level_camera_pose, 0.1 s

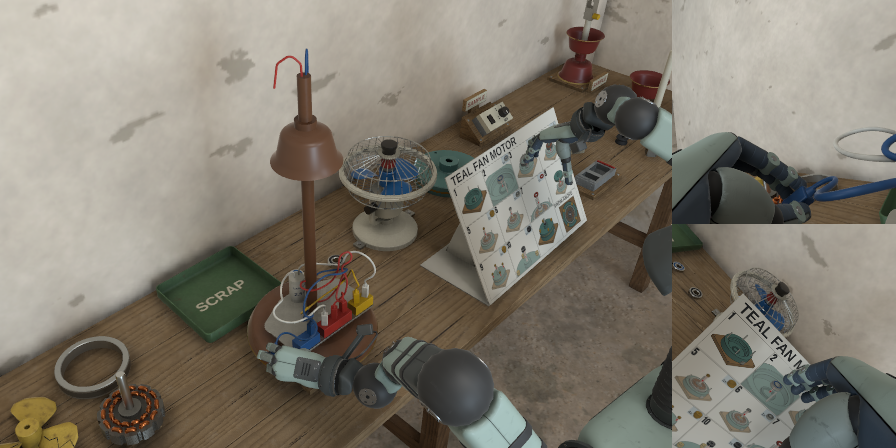R 412 747 1133, 0 100 0, -60 0 80, 81, tips 13 -10 103, 18 89 104, 3 90 105, -11 90 102. L -111 908 805, -52 54 66, 83 51 24, 7, tips 11 -28 104, 20 -46 106, 6 -49 105, -8 -36 48. Camera 1060, 0 61 79, 100 0 0
R603687533500600500440500580081t500500500i500500500m500500500r500500500 L472727451448554566583551524007t500500500i500500500m500500500r500500500

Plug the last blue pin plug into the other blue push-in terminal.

L475722450447536577581547534000t504481493i497510496m499507497
